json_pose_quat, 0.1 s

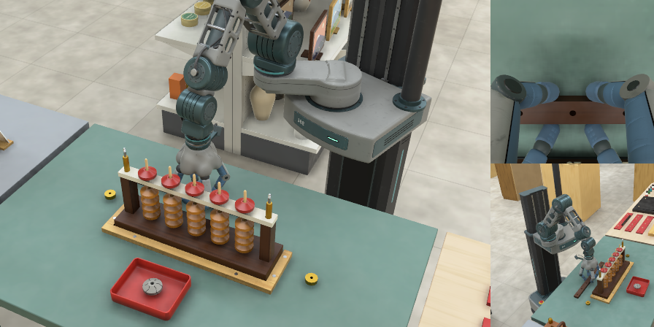R 504 -57 18, 0 0 -100, 43 90 0, 49, tips 0 -33 158, 34 0 157, 0 35 158, -35 0 158. Base. Camera 1262 828 1044, -56 -54 -62, -70 71 1
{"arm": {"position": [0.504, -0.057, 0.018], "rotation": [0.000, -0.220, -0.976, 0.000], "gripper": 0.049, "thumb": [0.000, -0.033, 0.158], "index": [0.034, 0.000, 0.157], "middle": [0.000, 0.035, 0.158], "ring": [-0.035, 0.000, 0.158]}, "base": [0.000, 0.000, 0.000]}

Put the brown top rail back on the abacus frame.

{"arm": {"gripper": 0.030, "thumb": [0.000, -0.025, 0.155], "index": [0.024, 0.000, 0.154], "middle": [0.000, 0.023, 0.155], "ring": [-0.025, 0.000, 0.154]}}
